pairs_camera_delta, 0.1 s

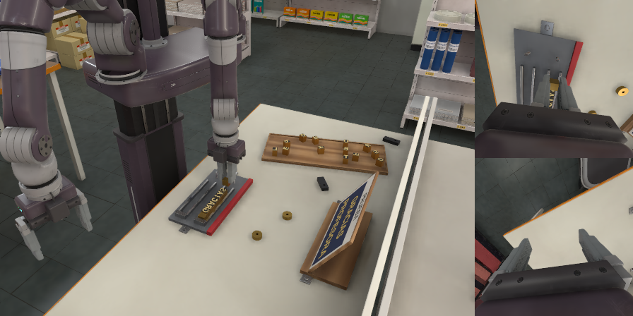R -352 159 798, 2 82 57, 68 -43 59, 94. L -28 53 1140, 2 82 58, 89 25 -39, 19. Base. Camera 751, -2 -82 -57

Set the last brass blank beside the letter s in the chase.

R: position x=+0 y=+0 z=+0 | L: position x=+0 y=+0 z=+0 rotation rx=-0.1 ry=-0.1 rz=+0.0 grip=-19 | base forward=+0 left=+0 turn_left=+0.0
